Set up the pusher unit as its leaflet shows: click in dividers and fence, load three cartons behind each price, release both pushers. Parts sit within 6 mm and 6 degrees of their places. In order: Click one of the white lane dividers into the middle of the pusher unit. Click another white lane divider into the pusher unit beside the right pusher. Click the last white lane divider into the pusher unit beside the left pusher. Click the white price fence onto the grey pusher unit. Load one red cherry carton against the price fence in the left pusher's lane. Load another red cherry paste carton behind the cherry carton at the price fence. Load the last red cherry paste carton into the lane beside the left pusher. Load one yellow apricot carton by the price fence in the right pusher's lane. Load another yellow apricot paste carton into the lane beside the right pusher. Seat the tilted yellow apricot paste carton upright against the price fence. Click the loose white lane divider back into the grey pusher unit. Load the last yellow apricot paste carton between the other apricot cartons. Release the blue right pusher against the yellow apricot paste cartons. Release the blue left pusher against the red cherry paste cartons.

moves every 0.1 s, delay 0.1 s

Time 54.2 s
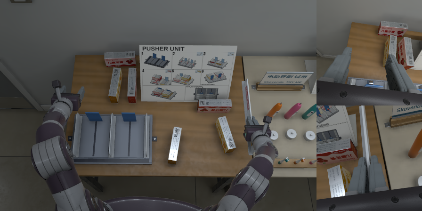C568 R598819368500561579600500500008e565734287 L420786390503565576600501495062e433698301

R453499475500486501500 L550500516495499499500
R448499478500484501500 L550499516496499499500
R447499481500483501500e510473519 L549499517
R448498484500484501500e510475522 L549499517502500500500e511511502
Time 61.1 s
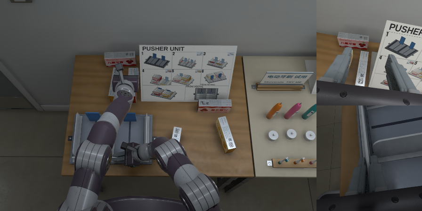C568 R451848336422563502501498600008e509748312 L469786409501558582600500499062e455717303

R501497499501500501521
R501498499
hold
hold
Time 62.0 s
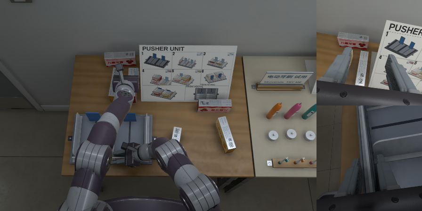C568 R451848336422562502501497600029e509748312 L469786409501558582600500499062e455717303

R501480499
R502470500500501500500
R504461503499502500500 L501499499
R512457508499505500500
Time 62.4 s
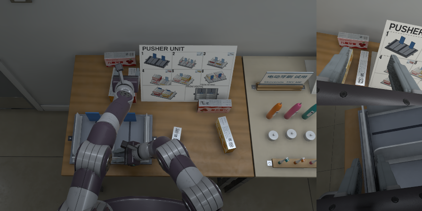C568 R451840336422562503502497600029e511741311 L469786409501558582600500499070e455717303

R520458514500508500500
R530468522500512500500
R539480528499515500500 L501500498
R543491530499517501500 L502505495
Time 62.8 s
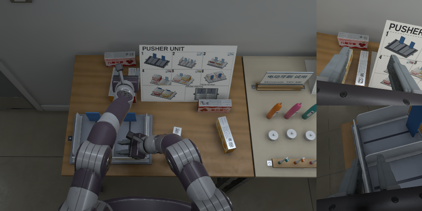C568 R460822343423562513514497599029e518726306 L469786408501558582600500499070e455717303

R544497531500518501500 L502511492
R545499532500519500500 L502520493
R546500531500519500500 L501529495
R546501531500519500500 L500535497e502525506
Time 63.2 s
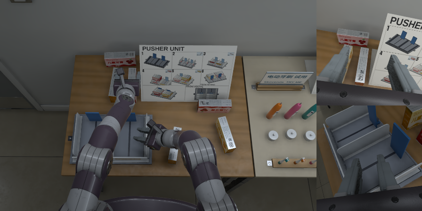C568 R480820357428562532540499592029e529723307 L470791406501558582600500499070e455721302

R546500532500519500500 L500538498
R547500532500519500500 L501536498
R546500531500519500500 L501530498e502519509
R542500527500517499500 L500523498e502511510
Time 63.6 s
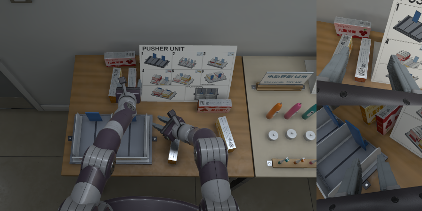C568 R501820371439561551564500577029e537724309 L470808406501558582600501499070e455734304

R537500523500515499500 L500516499
R528499518500511500500 L500507499
R519499512500508500500
R510499506
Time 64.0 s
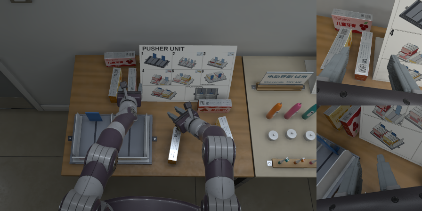C568 R516820381451561562579500562029e543725310 L470815406501558582600501499070e456738307

hold
hold
hold
hold
hold
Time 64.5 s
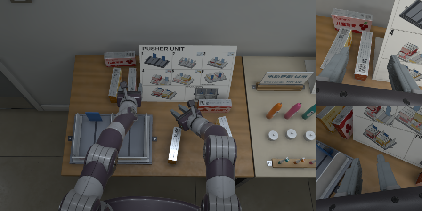C568 R519820383454561564581500559029e543726310 L470815406501558582600501499070e456738307

R499499499 L499499498
L498499498
R499499499
L500499499
hold
L500501500500500500478
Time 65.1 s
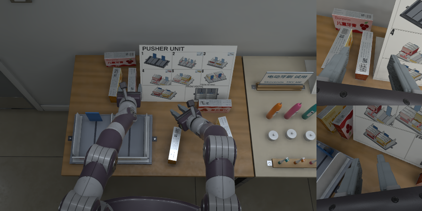C568 R519820383454561564581500559029e543726310 L470815405501558582600500499070e456738306

L499512506e502507513
Re500500502 L498524513e503516522
L497535518
L497540520
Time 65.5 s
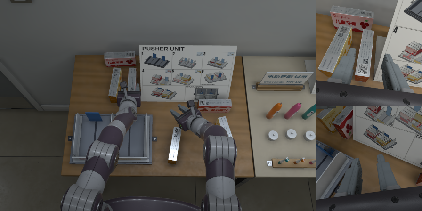C568 R519820383454561564581500559029e543725311 L470821409501558582600501499048e457741312

L498536516
L499529511
L499520506
L499512503
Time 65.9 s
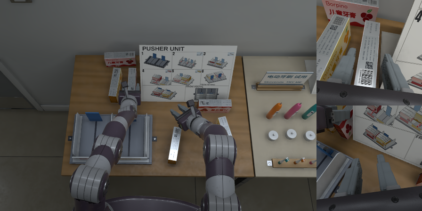C568 R519820383454561564581500559029e543725311 L469837417500558581600501499048e457756320

L500506501
L500501499
hold
hold
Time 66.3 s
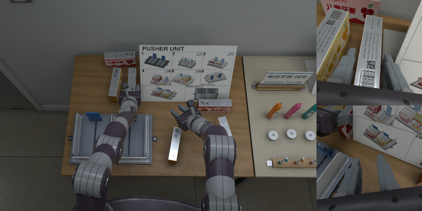C568 R519820383454561564581500559029e543725311 L469841418501558582600501499048e457760321

R500499499500501500532 L500499499500499500496
hold
L500499499500500500496
hold
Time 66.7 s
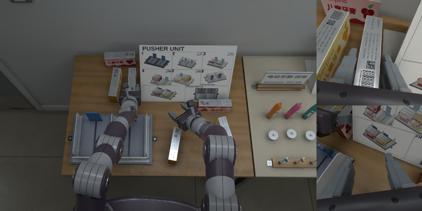C568 R519820383454561564581500558062e543725311 L469841418500558582600501500044e458760321

L499499499500500500496
hold
L500498499
R502495499498501498500 L500490499500500500496
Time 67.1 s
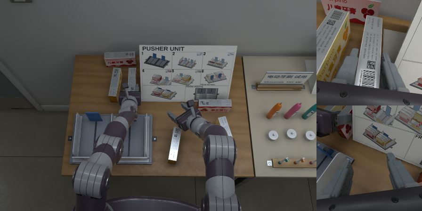C568 R519820383454561564581500558061e543725311 L469841418500558582600501500040e458760321

R505491498496503497500 L500479499501500500496
R509491497494507496500 L499468499501500500505
R513494498492510495500 L499459497500499500500
R516496498492512495500 L498452495500497500500
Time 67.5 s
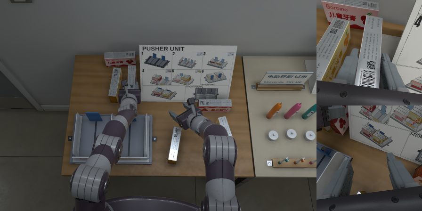C568 R521818383460567563585500553061e542721309 L469833418500557582600500499039e457753320

R519498498492514495500 L497449492500495500500
R521499498492515496500 L494451486500490500500
R521499498492516497500 L491455479500486500500
R521500498493516498500 L489467473499483500500
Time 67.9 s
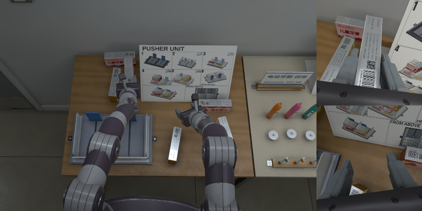C568 R530817382478576560594500535061e541716307 L467812414494557582600500508039e458733315

R522500498493516498500 L487480471499481500500
R522500498494517498500 L487489470500481500500
R522500498496517499500 L487495469500481500500
R523499498498518499500 L487498468500481500500
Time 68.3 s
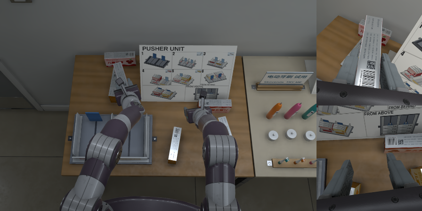C568 R539817382494583556599500510061e541714307 L462801402473557577594500534039e461721309

R523499498500518499500 L488500468500481500500
R522499499502517499500 L488500468499480500500
R522499499504517499500 L488500468499480501500
R521499499506517498500 L488500468500481501500
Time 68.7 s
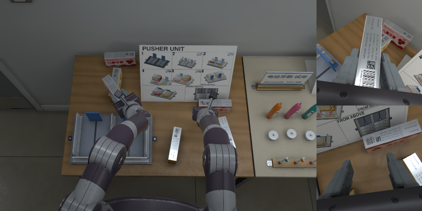C568 R549817381509583555599500484061e542720301 L457801388452558566581499559039e464718306

R521499499507516497500 L488500468500481500500
R521498499507516496500e499512493 L488500467500481500500
R521497499508516496500e498503502 L488500467500481500500
R520498500508515495500e498504503 L488500468499481500500
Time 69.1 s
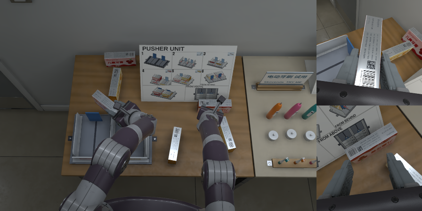C568 R559817381526577558591500459061e541729294 L452801374435557550561500579039e467717304

R520498499508515494500e498507504 L489500467499481500500
R520498498508516494500e498507506 L489500466500480500500
R521497497507516494500e498508509 L489501466500480500500
R521498497505516495500e499506512 L490504466500481501500
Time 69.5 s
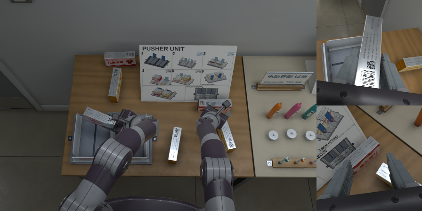C568 R569816381545567558579500439061e541731296 L447801359424558530536500593039e468716303

R522498497503517496500e500502518 L490508467500481501500e502504502
R522500496501517497500 L491514470499483500500e502508506
R521501496500517499500 L493519474499485500500
R522501496500518499500 L495520482500490500500
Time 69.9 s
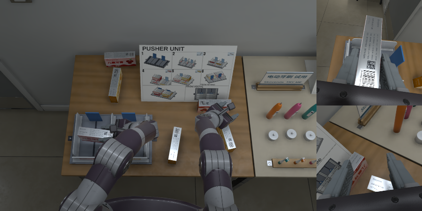C568 R579815380562562548561500421061e541732302 L443805346418557508510500600039e468718304

R521502495500518499500 L497517491
R519504495500516500500 L499510496500499500500
R516505496500513500500
R511507497500510499500
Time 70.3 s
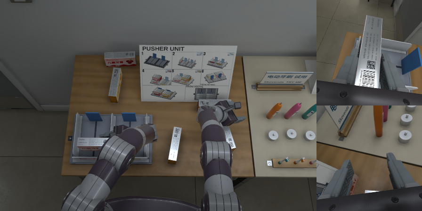C568 R588817379573562530538500407061e542735310 L441812341418557501501500600039e470722307

R508508497500507499500
R504505498
R501501498501501500500
R499499499
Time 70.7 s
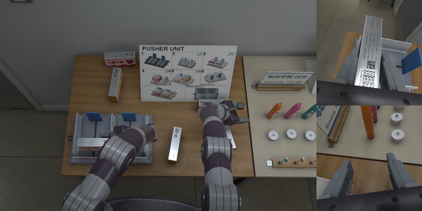C568 R592820378576562521527500404061e543739314 L442812341418557501501500600039e470722307

R499499499500500500500
hold
L497500499
L485502499500500499500
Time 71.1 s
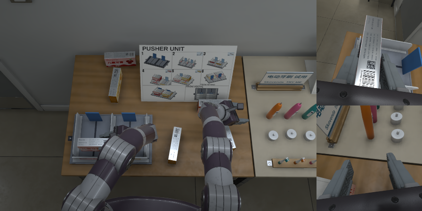C568 R592821378576562521527500404061e543740314 L442812341418557500501500600039e470722307

L474503498500501498500
R499498499 L474503497500501498500
L480504497500501498500
L488510498500500498500
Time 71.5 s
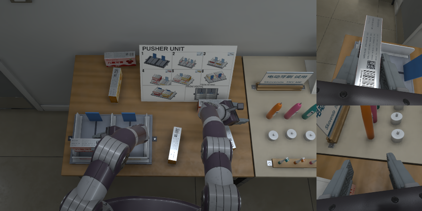C568 R592820378576562521527500404061e543739314 L433814340419559501501501600039e465721307

L495516499500500498500
L498516500500501497500
L498513499
L497509498
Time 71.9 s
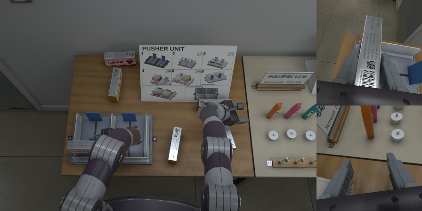C568 R592820378576562521527500404061e543739314 L429820340422562501502501600039e463724309

L497508499
L500516499500500503500
L503524498500500505500
L503527497500500504500
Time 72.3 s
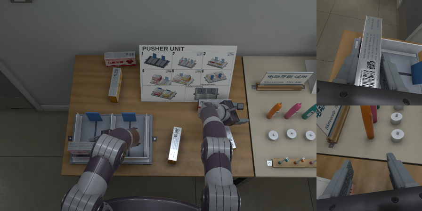C568 R592820378576562521527500404061e543739314 L429826340421561501502501600039e464728312

L502524496501500502500
L501516496
L500508497
L500504497500500500500
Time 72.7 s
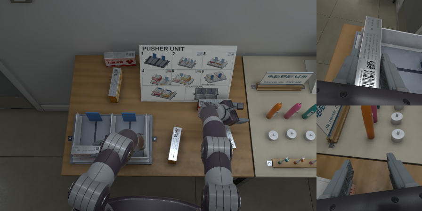C568 R592820378576562521527500404061e543739314 L430836339418557501502501600039e467738315

hold
hold
L499501499500500500510
L499501499500500500506
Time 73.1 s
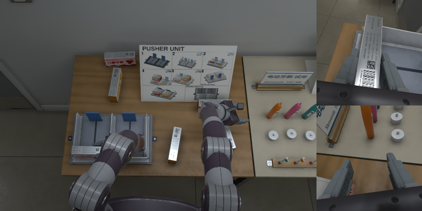C568 R592820378576562521527500404061e543739314 L430837339418557501502501600039e468739315

hold
L500499499
hold
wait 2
R496491501500501500508 L499490499
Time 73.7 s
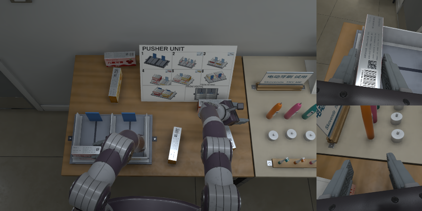C568 R592820378576562521527500404061e543739314 L430837339418557501502501600045e468740315

R491483503 L499480499
R480484507500503499500 L499470499
R468489512500506498500 L499461500
R460494517500508498500 L497455503499499499500
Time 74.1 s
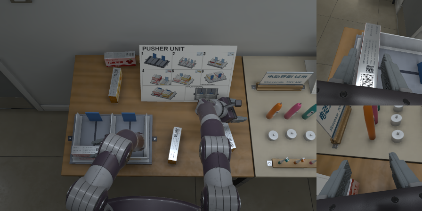C568 R588815380577561519525500403069e541737314 L430829339418558501502500600045e466733313

R455497519500509498500 L494452507499498498500
R453499519501509498500 L490454513500496496500
R454499519501508498500 L486459519500494494500
R458499517500507499500 L480472527500492491500
